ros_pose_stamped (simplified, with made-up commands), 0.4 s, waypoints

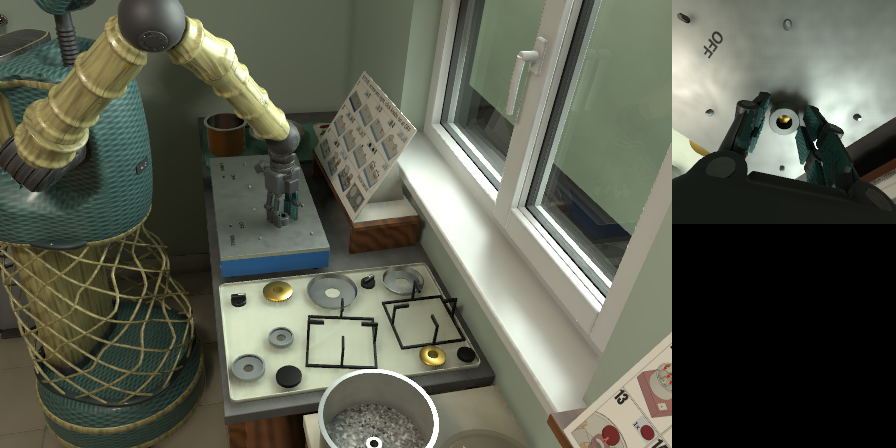R 587 23 110, 1 0 -100, 55 83 0, 46. Base. Camera 982 -1243 1006, -16 81 -57, 97 23 5
pose: {position: {x: 0.5866, y: 0.0232, z: 0.1095}, orientation: {x: 0.290, y: 0.957, z: 0.000, w: 0.003}}
gripper: {position: 0.0456}
base: {forward: 0.0000, left: 0.0000, turn_left: 0.000}

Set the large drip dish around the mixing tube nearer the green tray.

pose: {position: {x: 0.5868, y: 0.0231, z: 0.1254}, orientation: {x: 0.290, y: 0.957, z: 0.000, w: 0.003}}
